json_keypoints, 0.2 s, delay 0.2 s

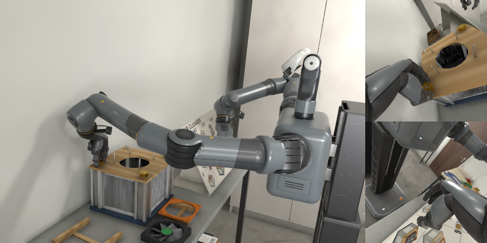R 337 -196 135, 0 0 -100, -34 94 0, 44, tips 17 16 123, 26 77 124, 6 77 124, -13 40 66. L 700 217 194, 1 -1 -100, -22 98 -1, 22, tips 17 -26 123, 25 -66 125, 6 -64 125, -14 -43 57. Base. Camera 61 1182 697, 32 -90 -29, -94 -35 6
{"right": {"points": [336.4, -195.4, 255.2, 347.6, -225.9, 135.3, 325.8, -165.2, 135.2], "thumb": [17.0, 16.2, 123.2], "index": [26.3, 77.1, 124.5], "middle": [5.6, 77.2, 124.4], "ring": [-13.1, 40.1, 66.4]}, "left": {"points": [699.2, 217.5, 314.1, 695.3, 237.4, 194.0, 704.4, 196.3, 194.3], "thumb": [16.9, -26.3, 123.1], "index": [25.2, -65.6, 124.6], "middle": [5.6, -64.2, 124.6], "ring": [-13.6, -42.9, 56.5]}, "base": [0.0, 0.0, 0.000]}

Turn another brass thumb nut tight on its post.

{"right": {"points": [335.9, -195.1, 255.5, 347.2, -225.8, 135.6, 325.3, -164.9, 135.5], "thumb": [16.3, 16.3, 123.2], "index": [26.5, 76.8, 124.5], "middle": [5.6, 77.3, 124.4], "ring": [-13.3, 40.2, 65.8]}, "left": {"points": [699.3, 217.5, 318.5, 681.0, 231.9, 198.4, 718.4, 202.3, 198.7], "thumb": [16.8, -23.7, 123.1], "index": [25.3, -68.3, 124.4], "middle": [5.6, -67.4, 124.7], "ring": [-13.5, -41.3, 56.5]}, "base": [0.1, 0.0, 0.000]}
